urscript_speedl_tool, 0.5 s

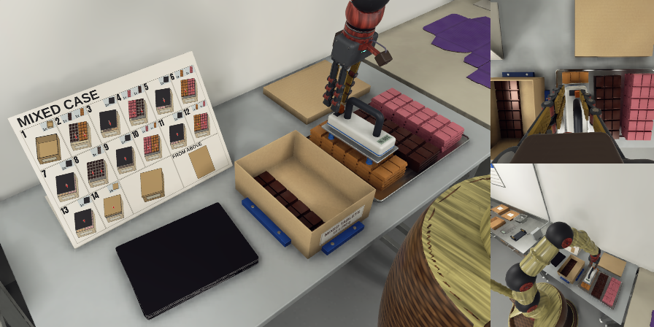R 223 623 885, -8 99 10, 77 0 64, 32. Base. Camera 778, -1 69 72, 100 1 0

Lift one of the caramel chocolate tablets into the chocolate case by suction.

speedl(in_tool([-0.002, -0.023, 0.017, -0.01, 0.01, 0.00]), a=5)
rq_move(193)
set_base([0.000, 0.000, 0.000])
